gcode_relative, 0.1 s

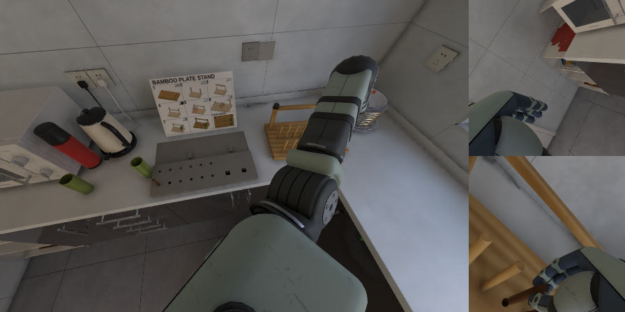R 180 -753 917, 0 1 -100, 62 -79 0, 5, tips 12 30 104, 20 49 105, 5 47 104, -9 35 49. L 411 455 1155, 0 0 -100, -82 -58 -1, 81, tips 13 10 103, 18 -89 104, 3 -89 105, -11 -90 102. Base. Head -48 56. Camera 100 -54 1501, 37 -41 -83, -74 -67 0

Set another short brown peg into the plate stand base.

T1 G91 G1 X0.6 Y0.3 Z-3.4 A0.0 B0.0 C0.0 S0.0
